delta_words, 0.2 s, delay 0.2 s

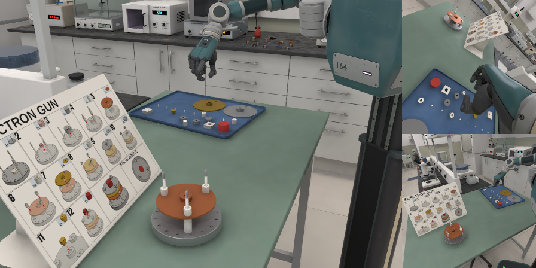R 14 361 1241, 0 100 0, -52 -1 -85, 22, tips 17 21 106, 17 72 107, 6 44 74, -10 40 66, -21 39 60. Base. Camera 523, 0 41 91, 100 1 0

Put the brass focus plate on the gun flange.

R right 8 down 3 away 99 cw 16 open 1t500500500i500500500m500500500r500499500l500500500 B500500500
